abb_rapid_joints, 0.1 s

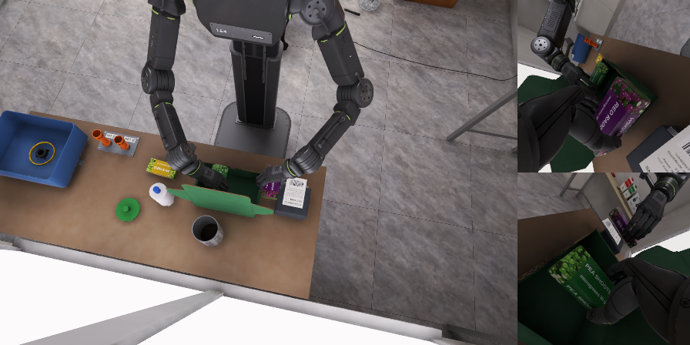R joints 34 15 -43 74 60 -63 -67, 536 -20 870, 22 1 -98, -1 100 0, 53, tips 13 7 104, 18 72 105, 3 73 105, -11 73 102, -23 69 92. L joints 21 40 -31 97 71 -63 -75, 502 180 912, 35 0 -94, 0 100 0, 53, tips 13 -7 104, 17 -72 105, 3 -72 105, -11 -72 102, -23 -69 92. Torso joints 836. Base. Camera 815 193 1935, -32 -6 -94, -20 98 1
T_ROB_R: MoveAbsJ [34.5,14.8,-42.9,73.8,59.9,-63.3,-67.0], vmax, fine, tool0;
T_ROB_R: g_MoveTo 52.8;
T_ROB_R: Set_thumb [12.9,7.3,104.3];
T_ROB_R: Set_index [17.7,72.5,105.3];
T_ROB_R: Set_middle [3.4,72.9,105.2];
T_ROB_R: Set_ring [-10.5,73.0,102.2];
T_ROB_R: Set_little [-23.4,68.8,91.6];
T_ROB_L: MoveAbsJ [21.3,39.7,-30.6,96.8,71.3,-62.9,-74.7], vmax, fine, tool0;
T_ROB_L: g_MoveTo 52.9;
T_ROB_L: Set_thumb [13.5,-6.7,104.4];
T_ROB_L: Set_index [17.0,-72.0,104.8];
T_ROB_L: Set_middle [3.3,-72.3,105.1];
T_ROB_L: Set_ring [-10.6,-72.0,102.2];
T_ROB_L: Set_little [-23.3,-68.8,91.8];
Set_torso [836.1];
Set_base [0.0,0.0,0.0];

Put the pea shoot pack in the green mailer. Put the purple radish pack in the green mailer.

T_ROB_R: MoveAbsJ [34.1,10.8,-43.2,60.7,61.9,-56.8,-76.8], vmax, fine, tool0;
T_ROB_R: g_MoveTo 38.2;
T_ROB_R: Set_thumb [12.9,20.1,103.3];
T_ROB_R: Set_index [17.6,64.6,105.2];
T_ROB_R: Set_middle [3.4,70.0,104.7];
T_ROB_R: Set_ring [-10.4,71.3,102.2];
T_ROB_R: Set_little [-23.4,68.6,91.6];
T_ROB_L: g_MoveTo 37.9;
T_ROB_L: Set_thumb [13.9,-19.4,103.4];
T_ROB_L: Set_index [16.7,-64.8,104.4];
T_ROB_L: Set_middle [3.4,-69.1,104.9];
T_ROB_L: Set_ring [-10.5,-70.6,102.1];
T_ROB_L: Set_little [-23.3,-68.7,91.8];
